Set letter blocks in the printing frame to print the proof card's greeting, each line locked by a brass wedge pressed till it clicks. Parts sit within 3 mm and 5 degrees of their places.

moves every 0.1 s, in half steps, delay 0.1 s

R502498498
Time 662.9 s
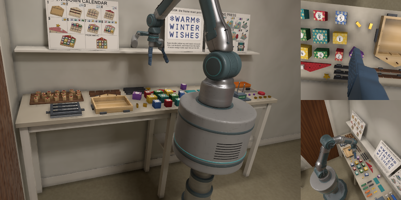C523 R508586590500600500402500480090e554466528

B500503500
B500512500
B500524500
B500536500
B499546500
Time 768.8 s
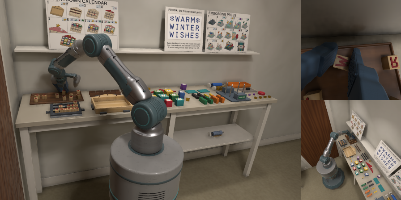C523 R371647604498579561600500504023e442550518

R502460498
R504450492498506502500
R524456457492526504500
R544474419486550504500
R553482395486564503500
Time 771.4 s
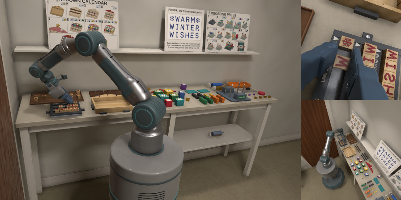C523 R396644551555580523539500408023e438546504

R503502499
hold
R503498499
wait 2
R503496497500500500510
R503496497500500500504
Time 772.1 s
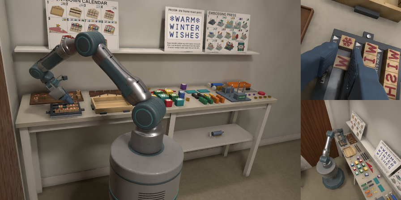C523 R397645551555580523539500408023e438547504

R503494497
R502490496
R502478496
R501460498
R500456526493482506500
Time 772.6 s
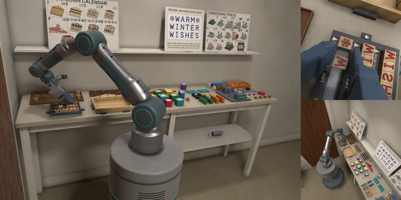C523 R397642551555580523539500408027e438546503

R498470571481450514500
R499486608476424517500
R495494621479412517500
R492498619485410516500
R492500619493410513500
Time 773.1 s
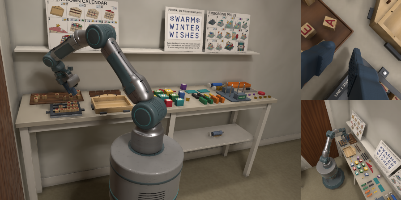C523 R395637573530590532581494442027e449538508

R492504620501410513500
R490508619508410510500
R489508609514416507500
R490508593516430505500
R492506568516450505500
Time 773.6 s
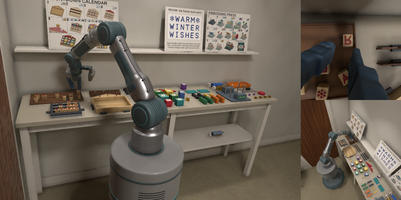C523 R392639602493590544599500515027e459536517

R496504542511468504500
R498502520508482502500
hold
R502498501
hold
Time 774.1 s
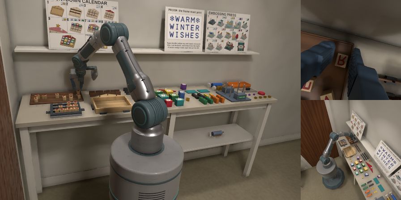C523 R391640611482586547593500536027e461537522

hold
R503506499500500500500
R501516498
R500524500
R501524498
R503518499
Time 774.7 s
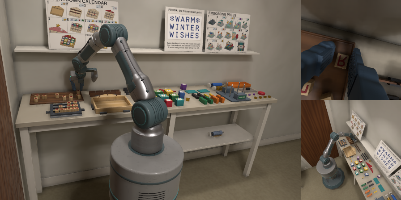C523 R391644611482586547593500536027e460538523

R503512499
R503506499
hold
hold
R503496499500500500488
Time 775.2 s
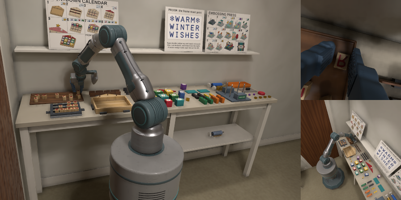C523 R391647611482586547593500536027e459539524

hold
hold
hold
R501496498
R501488498
R501478498
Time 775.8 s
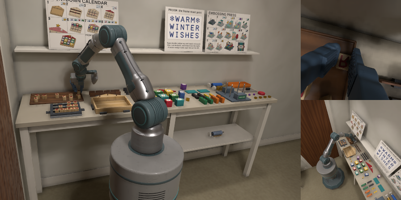C523 R391647611482586547593500536019e459539524

R503460499
R501448492
R488436463
R472432432
R461436411500498500500
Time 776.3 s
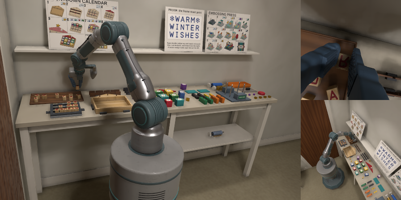C523 R389636606482586547593500536019e462535520

R459446404
R457458400498498499500
R456470397
R455484395
R455498395500498500500
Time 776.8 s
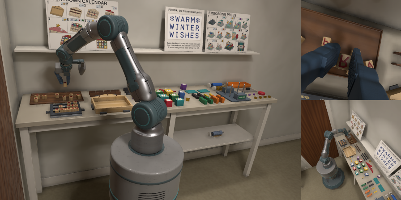C523 R378625581482586547593500537019e462528506

R455514395
R457528397
R458540401497498501500
R460546406
R467548420
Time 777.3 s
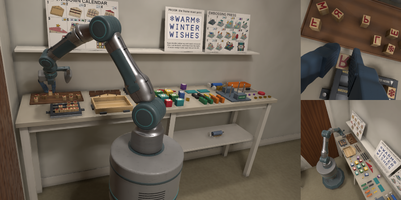C523 R366631555481586547593500538019e456528495

R473544438500498500500
R484530459
R492518477
R498506488
hold
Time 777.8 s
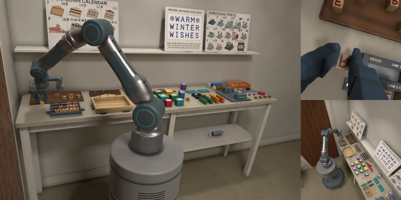C523 R360640543481586546592500539019e449532491

hold
hold
R502512501501502498500
R502526501502502496500
R501532498503502497500
R501524498
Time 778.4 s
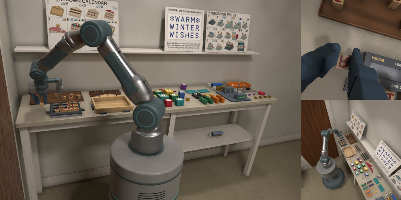C523 R360644543483587547593498538019e447534491

R503518497
R504510500
hold
R503498499
hold
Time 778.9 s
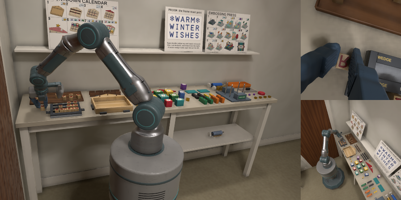C523 R360648542483586548593498537019e445536491

hold
R503498499500500500510
R503498499500500500504
hold
hold
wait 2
